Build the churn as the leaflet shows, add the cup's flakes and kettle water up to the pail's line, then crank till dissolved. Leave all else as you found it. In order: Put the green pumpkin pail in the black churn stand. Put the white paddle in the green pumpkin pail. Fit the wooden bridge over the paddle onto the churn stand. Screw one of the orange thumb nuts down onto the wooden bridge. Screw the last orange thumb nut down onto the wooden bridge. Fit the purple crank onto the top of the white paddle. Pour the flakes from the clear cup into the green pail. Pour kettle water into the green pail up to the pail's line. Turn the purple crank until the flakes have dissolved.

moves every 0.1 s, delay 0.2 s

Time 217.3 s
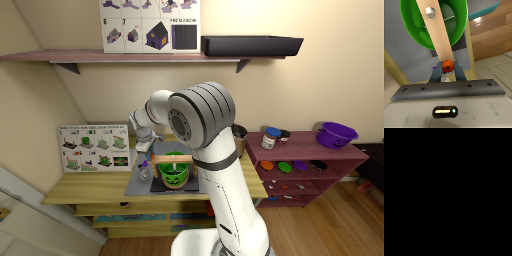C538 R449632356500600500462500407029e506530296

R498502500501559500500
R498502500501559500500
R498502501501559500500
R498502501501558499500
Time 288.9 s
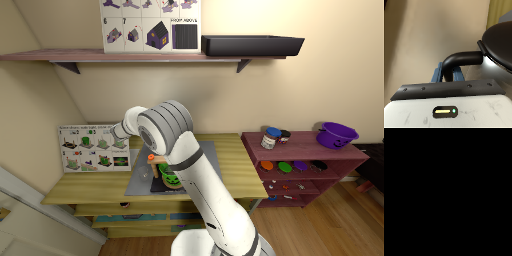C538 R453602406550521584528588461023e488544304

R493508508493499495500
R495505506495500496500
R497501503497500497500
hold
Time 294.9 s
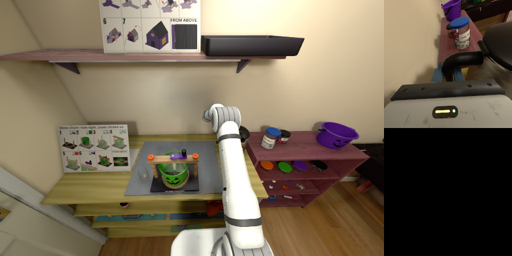C538 R583643438590543510503517402023e534572350

R499507506491499499500
R501506503496499499523
R500502501
hold
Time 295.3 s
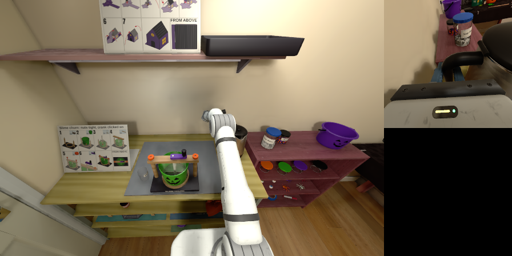C538 R582647441590543506503508400023e534580354

hold
hold
hold
hold
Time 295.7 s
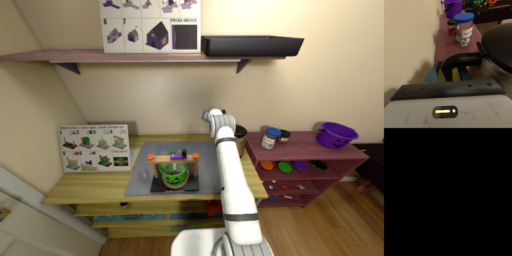C538 R582648442590543506503507400046e534581354

hold
hold
R500500500
R500501501
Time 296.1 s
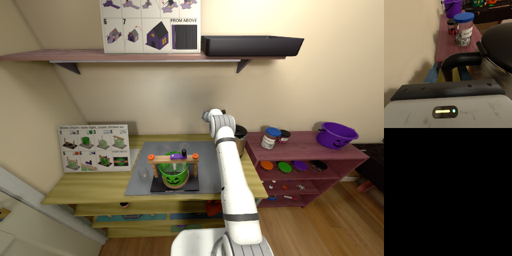C538 R582648442590543506503507400046e534581354

hold
hold
hold
R495497500
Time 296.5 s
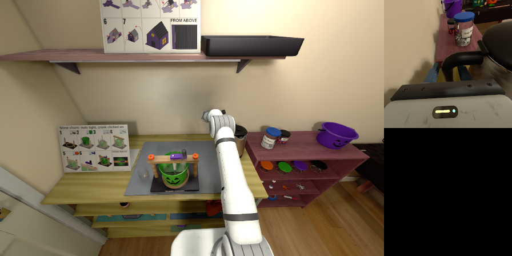C538 R582648442590543506503507400046e534581355

R489494499
R479489498
R471486497
R465484495499499502500
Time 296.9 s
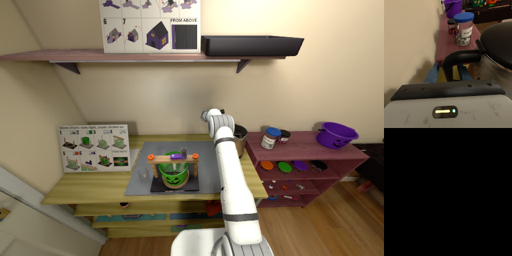C538 R578646442590543506503507400046e532580354

R463483491497498503500
R460483480494494508500
R458485469491490512500
R457484461488488515500
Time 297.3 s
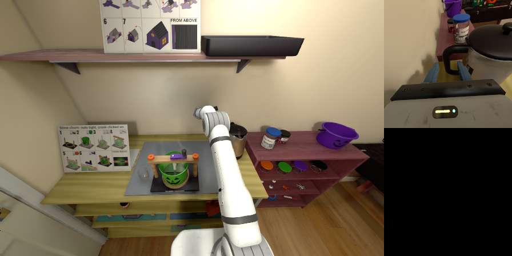C538 R563640437587548508507503400046e525572349

R456485459487487516500
R455486459486487517500
R455486458486487517500
R455485457487487517500
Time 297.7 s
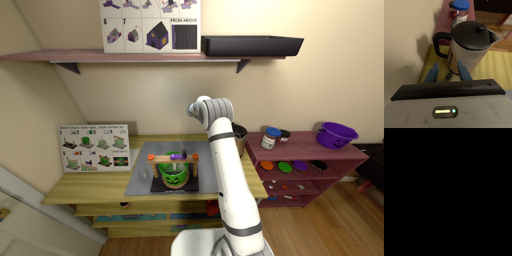C538 R545633421573567513526490404046e522551333

R455485457487487517500
R454485457486487517500
R454485457486487517500
R456485456488487516500
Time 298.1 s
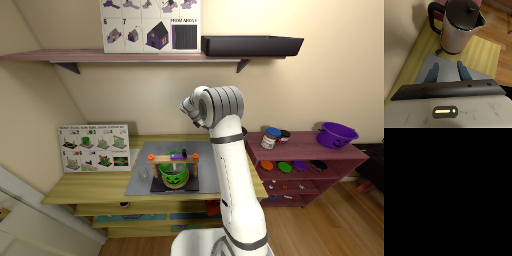C538 R524626402551586510550481415046e521537318

R458484454489486517500
R462484451490485517500
R465484450492485517500
R467484449494485517500
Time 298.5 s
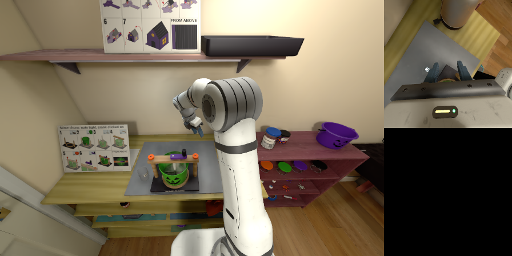C538 R509621385531595506568482428046e523528302

R468484450494485516500
R473485455495487514500
R478488464496489512500
R485492475497493509500
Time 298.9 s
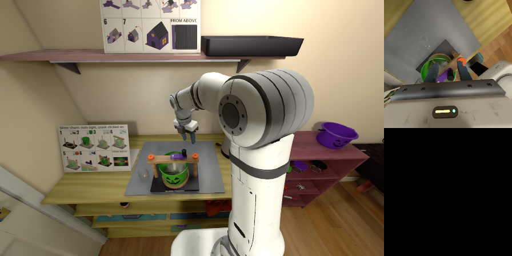C538 R496614365509600503583494445046e528521285

R491495485498495506500
R496498493
hold
hold
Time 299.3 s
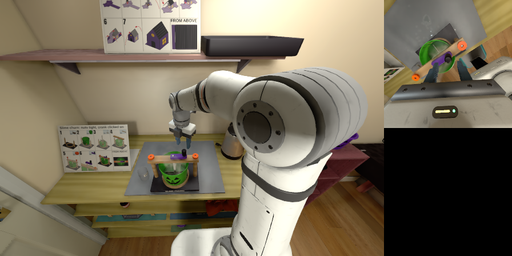C538 R492612357500600501588500452046e531520279

hold
hold
R500505501
R500512501
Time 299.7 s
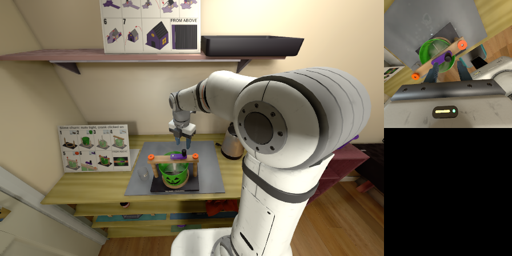C538 R492612357500600500588500452046e531520279

R500519501
R500522500
R500523500
R500523500
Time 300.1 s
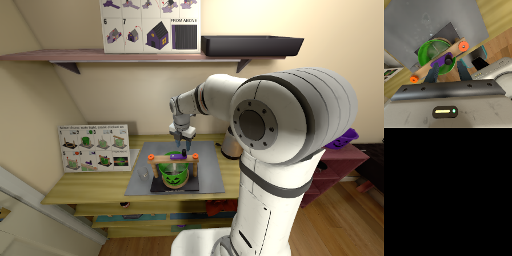C538 R492619358500600500588500452046e529521281

R500518500
R500512500
R501506500
hold
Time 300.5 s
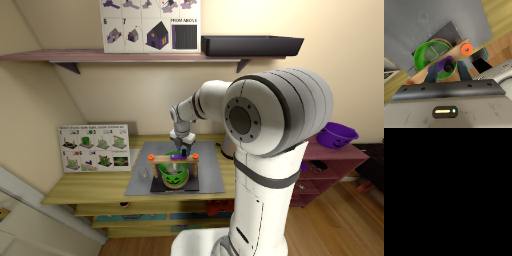C538 R492626358500600500588500452046e528521284

R500500500
R499499500500500500473
hold
R500500500
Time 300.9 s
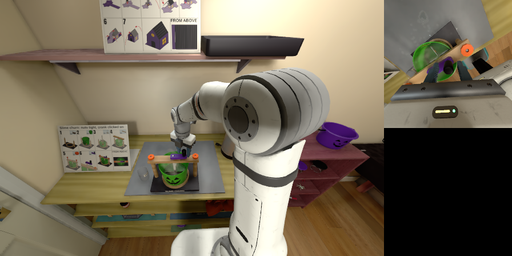C538 R492627358500600500588500452046e528521285

hold
hold
hold
hold
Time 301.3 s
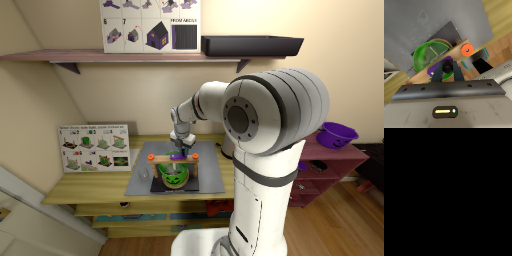C538 R492627358500600500588500452022e528521285

hold
hold
hold
hold
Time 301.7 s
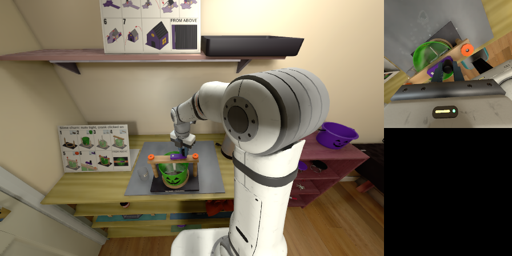C538 R492627358500600500588500452022e528521285

R498500489
R495500478
R485500467
R472500464
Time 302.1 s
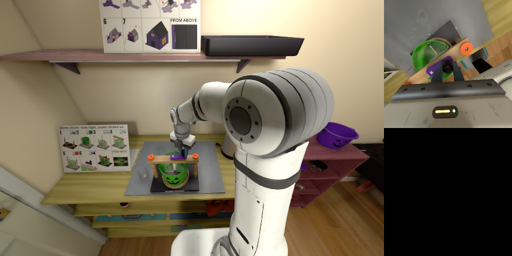C538 R491627354500600500588500452022e528521282

R459500474
R451500489
R451500508
R455501523
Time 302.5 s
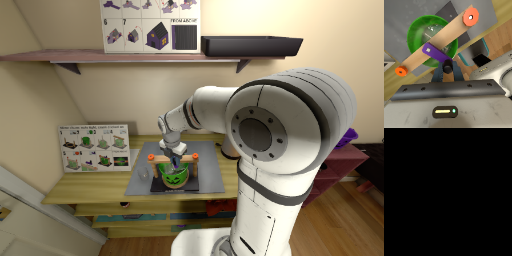C537 R477626343501600500588500452022e526520279

R466501537
R480501546
R498501550
R513500547
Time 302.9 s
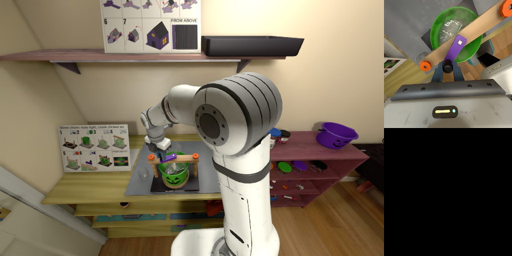C538 R463627355500600500588500452022e516525290

R529500538
R540499527
R546499511
R547499495
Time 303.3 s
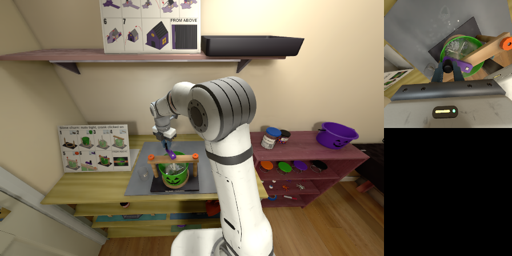C538 R473627371500600499588500452022e517528299

R542499478
R534499464
R518499455
R502500451
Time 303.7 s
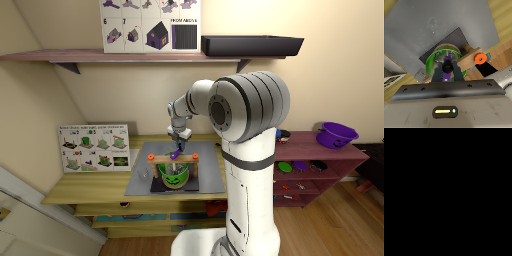C538 R490627364500600501588501452022e526523289

R484500454
R470500461
R457500476
R451500492
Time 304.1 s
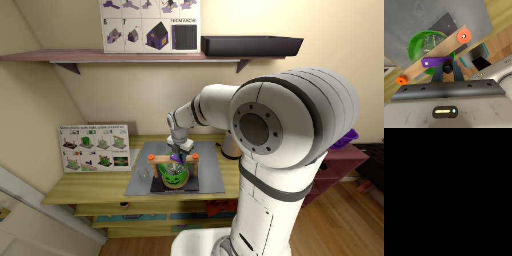C538 R486627346500600501588500452022e529520278

R451500511
R455501526
R467501540
R482501548
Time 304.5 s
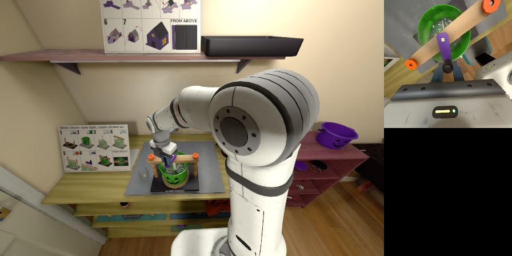C538 R467626347500600500588500452022e520522284

R500501550
R516501547
R531500537
R541499525
